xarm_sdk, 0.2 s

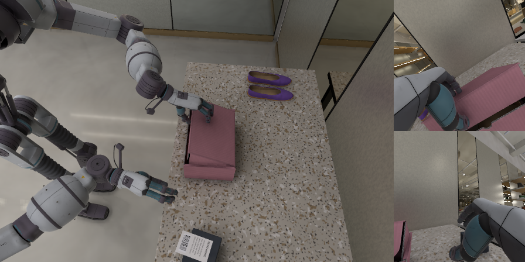R 632 -267 160, 82 9 -57, 49 -62 61, 68, tips 21 14 153, 30 102 155, 6 103 154. L 716 42 175, 33 1 -94, -94 -3 -33, 64, tips 21 -14 153, 30 -97 155, 6 -100 155. Base. Camera 774 -646 1107, -5 56 -83, 100 9 0
right.set_servo_cartesian([632.1, -267.3, 159.7, 133.0, -33.6, 68.9])
right.set_gripper_position(486)
right.move_thumb(21.2, 13.8, 153.4)
right.move_index(30.1, 102.0, 154.8)
right.move_middle(5.8, 102.5, 154.5)
left.set_servo_cartesian([715.6, 42.4, 175.4, -160.7, 0.1, -88.4])
left.set_gripper_position(459)
left.move_thumb(21.3, -13.8, 153.1)
left.move_index(30.3, -97.4, 155.1)
left.move_middle(5.9, -99.5, 154.8)
base.move(0.0, 0.0, 0.0)

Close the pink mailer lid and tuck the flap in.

right.set_servo_cartesian([634.8, -321.0, 146.4, 135.5, -24.9, 68.7])
right.move_thumb(21.3, 13.3, 153.4)
right.move_index(29.3, 101.4, 154.8)
right.move_middle(5.9, 102.3, 154.6)
left.set_servo_cartesian([710.5, 41.9, 158.7, -159.8, 0.1, -88.6])
left.set_gripper_position(365)
left.move_thumb(21.4, -15.3, 153.0)
left.move_index(30.3, -95.1, 154.0)
left.move_middle(5.9, -99.2, 153.7)
base.move(0.1, -0.1, 0.0)
